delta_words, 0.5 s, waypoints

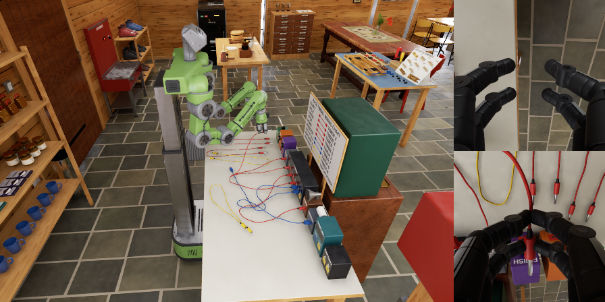R 203 917 1519, 12 99 12, -6 -11 99, 0, tips 18 -2 147, 18 7 147, -18 11 145, -18 -11 145. L 142 1015 1879, 0 100 0, -5 0 100, 30, tips 18 23 147, 18 -23 147, -18 -23 147, -18 23 147. Base. Camera 1918, -1 57 82, 100 3 0

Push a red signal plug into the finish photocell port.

R right 59 down 144 near 2 tipnear 7 tipleft 8t500535473i500452458m500457467r500543469 L right 0 tipaway 0t500500501i500500500m500500500r500500500 B500500500
